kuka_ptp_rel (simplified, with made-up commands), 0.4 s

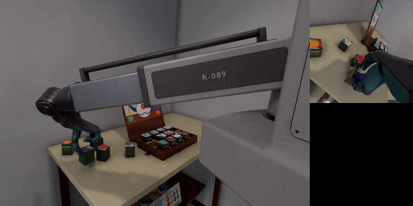R joints -54 77 178 -33 -93 117, 496 429 71, -1 0 -100, 50 -87 -1, 37, tips 16 16 122, 24 68 123, 6 68 123, -8 28 68, -16 31 59. Torso joints 690. Base. Camera -142 427 390, 90 -38 -22, -38 -92 4

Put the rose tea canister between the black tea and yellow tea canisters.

PTP_REL {A1 2.26, A2 1.90, A3 -43.8, A4 -2.58, A5 9.38, A6 -16.19}
GRIP(22.5)
SET_ring({ring_x 0.1, ring_y 0.4, ring_z -2.1})
SET_little({little_x -0.7, little_y 0.0, little_z -1.6})
